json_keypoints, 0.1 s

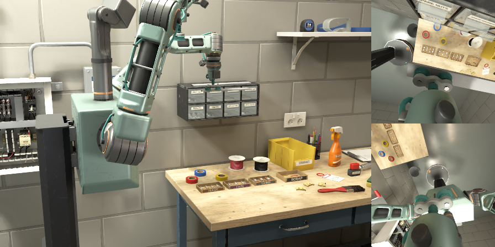R 316 27 1607, 0 0 -100, 0 -100 0, 40. L 606 415 1367, 1 0 -100, 100 0 1, 0. Camera -116 -1303 1641, 32 92 -23, 95 -32 0
{"right": {"points": [315.9, 27.4, 1726.5, 315.8, 57.4, 1606.5, 315.8, -2.6, 1606.5]}, "left": {"points": [604.8, 414.1, 1487.2, 616.1, 414.7, 1367.3, 596.1, 414.7, 1367.1]}}

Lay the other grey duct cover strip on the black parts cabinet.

{"right": {"points": [316.1, 27.7, 1726.5, 315.9, 57.7, 1606.5, 315.9, -2.3, 1606.5]}, "left": {"points": [603.2, 457.9, 1517.5, 614.2, 459.5, 1397.6, 594.2, 459.5, 1397.4]}}
